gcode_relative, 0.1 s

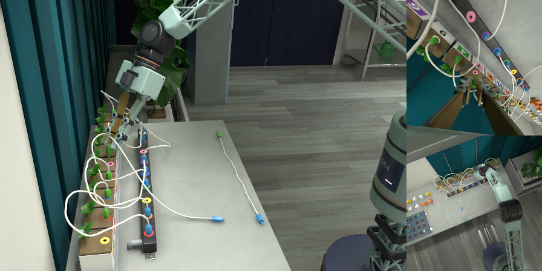R 1087 -24 972, 43 36 -83, -65 76 0, 14. Base. Camera 1007 1041 1583, -16 -86 -49, -99 16 4

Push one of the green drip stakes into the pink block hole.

G91 G1 X0.0 Y-0.1 Z-2.0 A0.0 B0.0 C0.0 S0.0
